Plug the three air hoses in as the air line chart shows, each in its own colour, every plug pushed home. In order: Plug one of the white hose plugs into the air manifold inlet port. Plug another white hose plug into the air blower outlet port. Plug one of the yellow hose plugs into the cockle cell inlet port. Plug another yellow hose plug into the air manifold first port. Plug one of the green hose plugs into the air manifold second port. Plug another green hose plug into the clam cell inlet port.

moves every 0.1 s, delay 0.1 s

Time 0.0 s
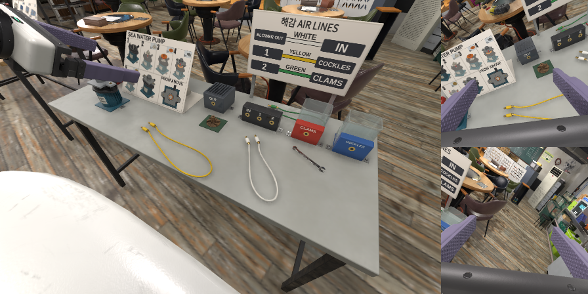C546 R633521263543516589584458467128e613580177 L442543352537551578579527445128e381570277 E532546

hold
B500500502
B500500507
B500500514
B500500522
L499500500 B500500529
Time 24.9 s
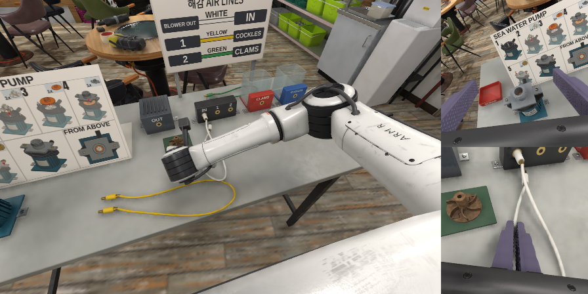C550 R484627345505571570600500493005e551556313 L367541264465551579593527524128e384569169 E483550

R491507492
R497506497500497501500
R499504500
hold
hold
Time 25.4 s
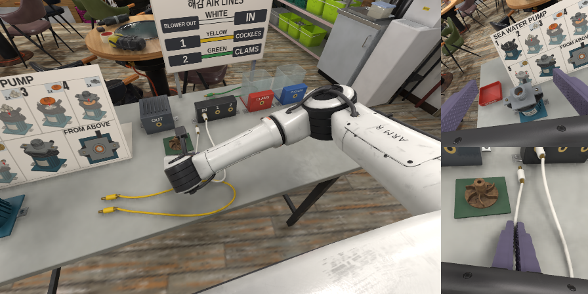C550 R480629341496571570600501505005e551557313 L367541264465551579593527524128e384568169 E483550

hold
R500501501500501500518
hold
hold
hold
R501500500
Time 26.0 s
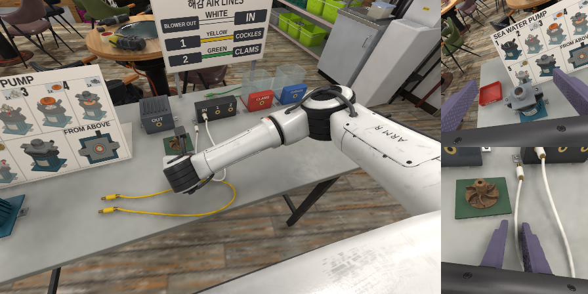C550 R480629341496571570600501505023e551557313 L367541264465551579593527524128e384569169 E483550

R501495499
R501488497
R500476494
R500465491e501480505
R501467492
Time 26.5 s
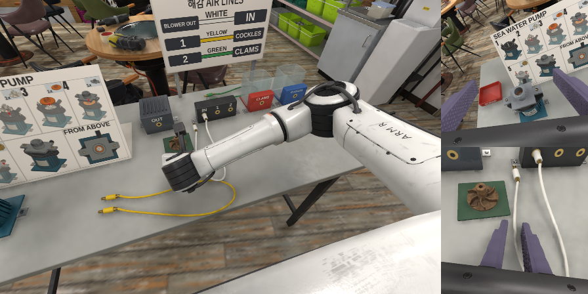C550 R480623340496571570600501505023e552555313 L367541264465551579593527524128e384568169 E483550

R501477494500500499500
R500488497
R499495499
hold
hold
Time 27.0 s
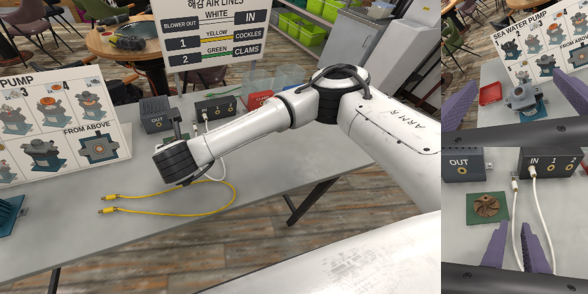C550 R480612337496571570600500505023e551549315 L367541264465551579593527524128e384569169 E483550

R500499506500499500507
R499499515501497500500
R498499527502494501500
R497499538502491501500
R496502545503490500500
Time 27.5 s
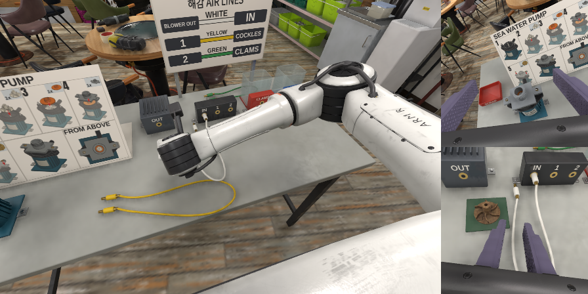C550 R479612344493570571600500510030e555548315 L367541264465551579593527524128e384569169 E483550

R496505548504489501500
R496509545503489501500e515499500
R496510540503490501500e509500500
R497508528502493501500
R498506516501496501500
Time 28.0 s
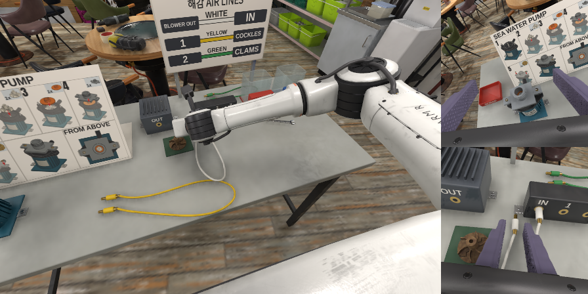C550 R477615366480566572596500527030e562547315 L367541264465551579593527524128e383569169 E483550

R499504507501498501500
hold
hold
hold
R500504501499500499500
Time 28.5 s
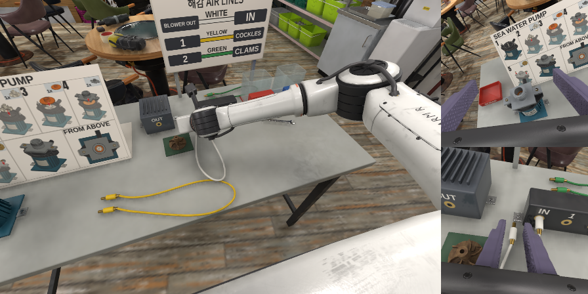C550 R477617373475565572595501532030e563547315 L367541264465551579593527524128e383568169 E483550

R500510503498500499500
R499518505497500499500
R498522505497500499500
R498519504498500499500
R499514502
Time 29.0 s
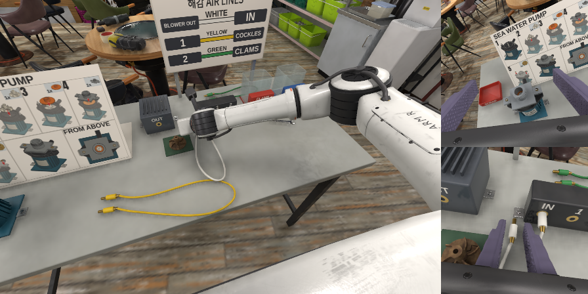C550 R476623374476567570595500532030e561550315 L367541264465551579593527524128e383568169 E483550

R500510500499500500500
R500505500
hold
hold
R500500500500500500470
hold
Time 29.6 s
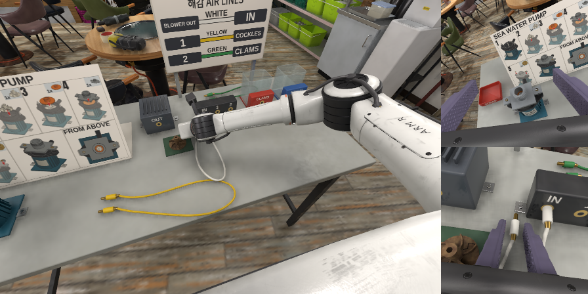C550 R476628375477569569595500532030e560553314 L367541264465551579593527524128e383568169 E483550

hold
hold
hold
hold
hold
hold
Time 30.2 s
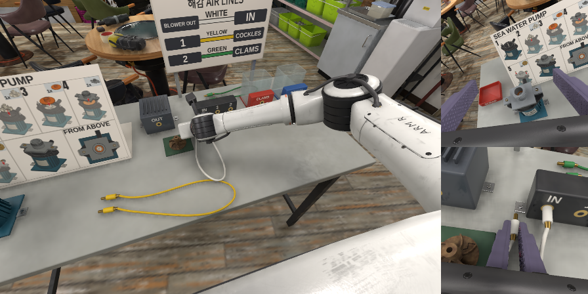C550 R476628375477569569595500532014e560553314 L367541264465551579593527524128e383568169 E483550

R500496500e499495501
R499490499e499491502
R497479497500500501500
R495469495499500503500
R488463491499500504500
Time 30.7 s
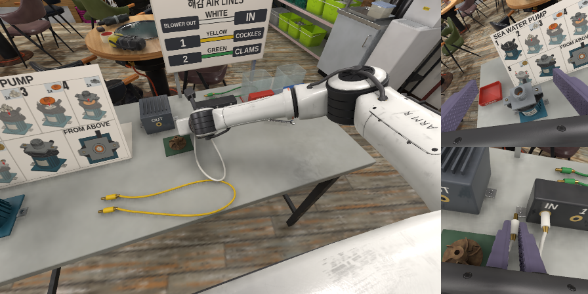C550 R475622374476569569595501532014e560550315 L367541264465551579593527524128e384568169 E483550

R479464485499501505500
R467473480499501507500e483491501
R458484478498500507500e474498499
R454494477498500507500e468505497
R456503478499501507500e468509495
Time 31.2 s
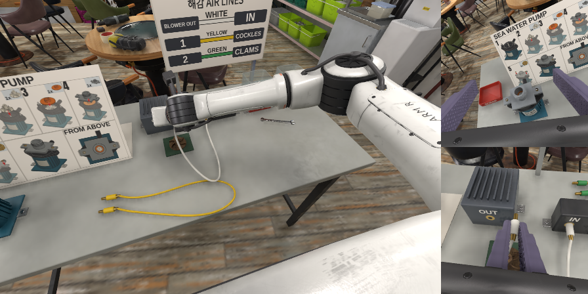C550 R459608364468567567594513531014e555545315 L367541264465551579593527524128e384569169 E483550

R468515485499500507500
R483525492499500507500
R494527501499500506500
R499523507500500504500
R501513508500500502500
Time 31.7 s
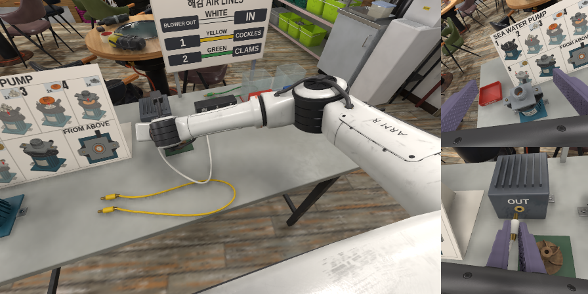C550 R446616359462565566592524530014e545553313 L367541264465551579593527524128e383568169 E483550

R500505506
hold
hold
R500499500
hold
hold
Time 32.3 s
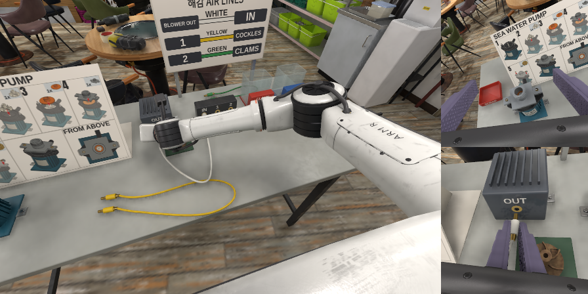C550 R446620362461564566592526530014e545555312 L367541264465551579593527524128e383568169 E483550

hold
R499500503
R498501506
R497501508
R498500508
R498499508
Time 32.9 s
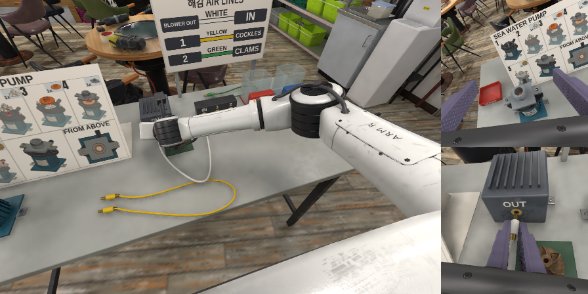C550 R446620364461564566592526530014e544555312 L367541264465551579593527524128e383568169 E483550

R497499510501500501500
R497499512502500501500
R496499513503501501500
R496499513504501501500
R496499514505501501500
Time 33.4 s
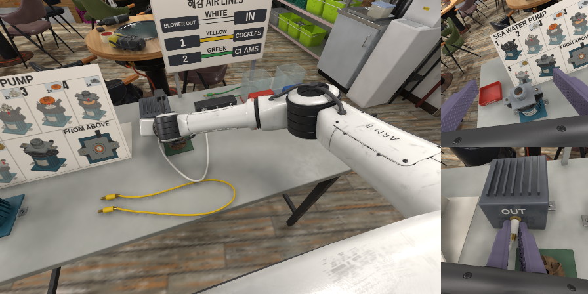C550 R445620367460564566592526530014e542556312 L367541264465551579593527524128e383568169 E483550

R497499511505501502500
R498499509505501502500
R499499506502500501500e500498500
R500499502498499499500e500493502
R500499500e501496501
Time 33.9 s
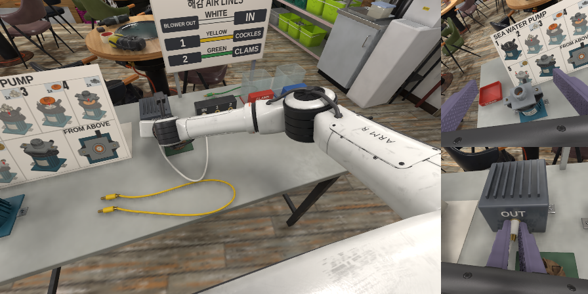C550 R444620369461561569592526530014e542557311 L367541264465551579593527524128e383568169 E483550

R500500499500500500500e501499500
hold
R500500499
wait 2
R500500500
R499500502500500500513
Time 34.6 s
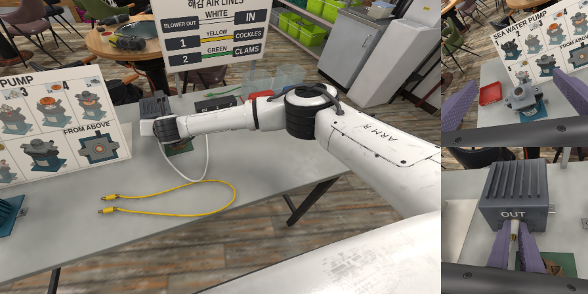C550 R444620368461562568592526530014e542555311 L367541264465551579593527524128e384568169 E483550

hold
hold
hold
hold
hold
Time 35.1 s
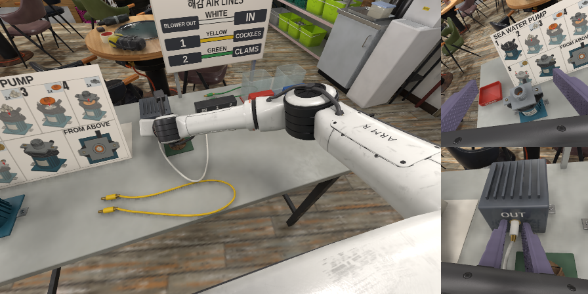C550 R444620369461562568592526530025e541555311 L367541264465551579593527524128e383568169 E483550

hold
R502497498
R504493495500500500503
R507486491
R508480486500498500500
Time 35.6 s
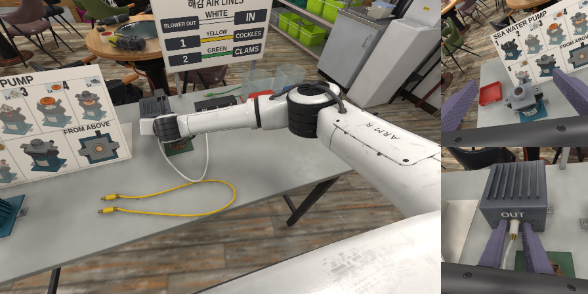C550 R445619368461562568592526530027e543555312 L367541264465551579593527524128e384568169 E483550

R506470484500494499500
R502461484500489498500
R496452483501483497500e522465507
R492448481502478496500e519458505 Le500500500
R487454474502476496500
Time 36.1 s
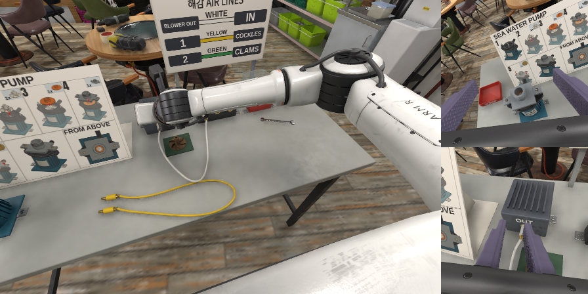C550 R446597358449563559584522549030e553543315 L367541264465551579593527524128e384569169 E483550

R482465464502475496500
R478480454503475497500
R475492446503475497500e495488499
R473498441503475497500e487489498
R474501441504476498500e484493498
